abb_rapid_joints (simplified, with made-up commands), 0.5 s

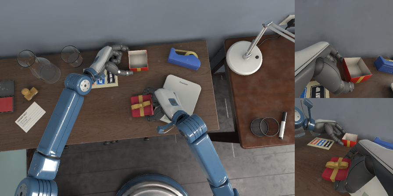R joints 15 16 -11 115 29 -77 40, 719 -120 38, 7 55 -83, 99 -12 0, 58, tips 21 14 176, 21 124 178, 9 62 92, -14 58 82, -30 58 74. L joints 56 14 -57 57 80 -36 27, 943 -82 26, -10 -75 -66, -99 14 0, 54, tips 22 -16 177, 22 -119 178, 9 -63 89, -14 -61 79, -31 -59 72. Torso joints 346. Camera 587 -93 1069, 16 -4 -99, -22 -98 0
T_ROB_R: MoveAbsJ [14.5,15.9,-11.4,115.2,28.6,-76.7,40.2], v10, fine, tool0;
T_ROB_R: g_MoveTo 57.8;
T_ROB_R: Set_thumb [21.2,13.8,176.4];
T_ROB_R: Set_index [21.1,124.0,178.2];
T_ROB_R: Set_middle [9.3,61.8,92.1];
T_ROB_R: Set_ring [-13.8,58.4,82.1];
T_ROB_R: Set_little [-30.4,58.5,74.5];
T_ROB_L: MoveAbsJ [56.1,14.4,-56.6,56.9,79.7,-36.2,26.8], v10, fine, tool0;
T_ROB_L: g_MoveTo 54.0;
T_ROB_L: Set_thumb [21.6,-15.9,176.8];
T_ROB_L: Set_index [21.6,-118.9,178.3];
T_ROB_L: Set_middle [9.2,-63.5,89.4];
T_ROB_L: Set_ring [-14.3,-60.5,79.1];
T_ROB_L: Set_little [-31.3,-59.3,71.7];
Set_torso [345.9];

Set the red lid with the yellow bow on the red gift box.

T_ROB_R: MoveAbsJ [20.4,15.8,-10.9,114.2,30.3,-81.1,41.3], v150, fine, tool0;
T_ROB_R: g_MoveTo 43.7;
T_ROB_R: Set_thumb [22.1,23.9,176.3];
T_ROB_R: Set_index [21.6,114.3,178.3];
T_ROB_R: Set_middle [9.3,63.4,89.7];
T_ROB_R: Set_ring [-14.8,60.6,79.5];
T_ROB_R: Set_little [-30.3,59.3,72.5];
T_ROB_L: MoveAbsJ [56.1,14.4,-56.5,56.8,79.7,-36.2,26.8], v10, fine, tool0;
T_ROB_L: g_MoveTo 38.8;
T_ROB_L: Set_thumb [22.4,-26.1,176.4];
T_ROB_L: Set_index [22.4,-108.4,178.1];
T_ROB_L: Set_middle [9.3,-63.6,89.4];
T_ROB_L: Set_ring [-14.9,-60.3,79.5];
T_ROB_L: Set_little [-30.6,-59.3,71.8];
